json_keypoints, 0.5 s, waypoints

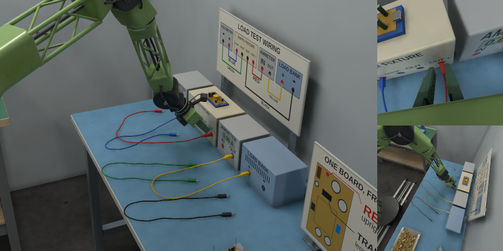R 1072 -189 63, 53 -39 -75, -59 -81 0, 22. Base. Camera -372 -924 1015, 75 42 -50, 50 -87 2
{"arm": {"points": [1008.2, -143.2, 153.4, 1084.4, -172.6, 63.0, 1059.7, -206.4, 62.9]}, "base": [0.0, 0.0, 0.000]}

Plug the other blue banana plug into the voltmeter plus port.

{"arm": {"points": [1006.3, -24.7, 163.9, 1072.4, -74.1, 73.7, 1034.5, -102.4, 73.8]}, "base": [0.1, 0.0, 0.001]}
